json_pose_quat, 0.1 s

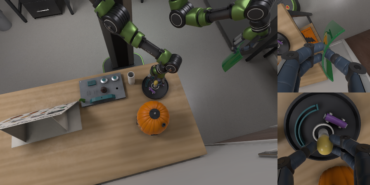R 470 162 79, 9 0 -100, 53 85 5, 21, tips 0 -19 144, 12 18 146, -12 20 146. L 503 540 343, -2 -4 -100, 50 86 -5, 0, tips 0 7 146, 12 -7 146, -12 -7 146. Base. Camera 840 -45 959, -35 9 -93, 23 97 1
{"right": {"position": [0.470, 0.162, 0.079], "rotation": [0.044, 0.275, 0.960, 0.014], "gripper": 0.021, "thumb": [0.000, -0.019, 0.144], "index": [0.012, 0.018, 0.146], "middle": [-0.012, 0.020, 0.146]}, "left": {"position": [0.503, 0.540, 0.343], "rotation": [0.005, -0.260, -0.965, 0.024], "gripper": 0.000, "thumb": [0.000, 0.007, 0.146], "index": [0.012, -0.007, 0.146], "middle": [-0.012, -0.007, 0.146]}, "base": [0.000, 0.000, 0.000]}

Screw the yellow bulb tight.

{"right": {"position": [0.470, 0.163, 0.080], "rotation": [0.034, 0.570, 0.820, 0.027], "gripper": 0.006, "thumb": [0.000, -0.007, 0.140], "index": [0.012, 0.009, 0.143], "middle": [-0.012, 0.011, 0.144]}, "left": {"position": [0.503, 0.540, 0.344], "thumb": [0.000, 0.000, 0.142], "index": [0.012, 0.000, 0.143], "middle": [-0.012, 0.000, 0.143]}}
